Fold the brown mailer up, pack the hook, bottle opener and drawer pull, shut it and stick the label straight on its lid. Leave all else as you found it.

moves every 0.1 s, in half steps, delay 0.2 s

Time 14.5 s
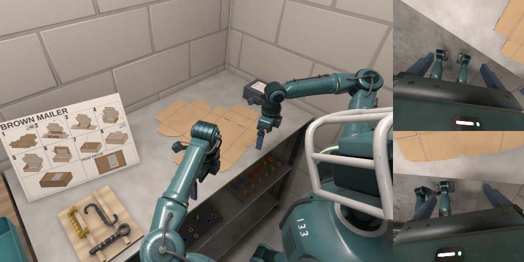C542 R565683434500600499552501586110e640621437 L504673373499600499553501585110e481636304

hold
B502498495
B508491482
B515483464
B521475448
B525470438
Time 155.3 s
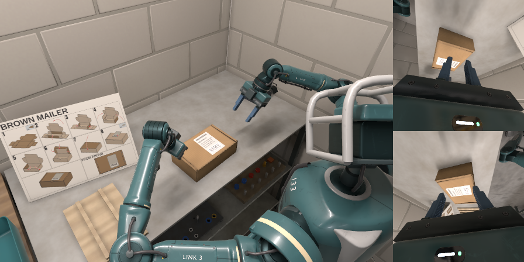C542 R543669455455588485561518423066e639644461 L481669404517586547418485555030e464646307

hold
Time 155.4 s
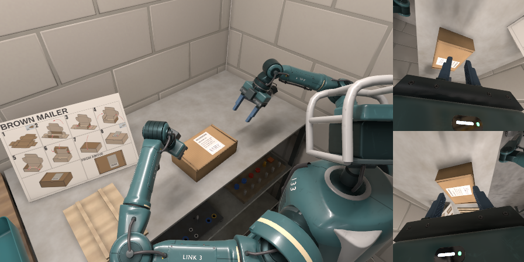C542 R543669455455588485561518423066e639644461 L481669404517586547418485555030e464646307

done
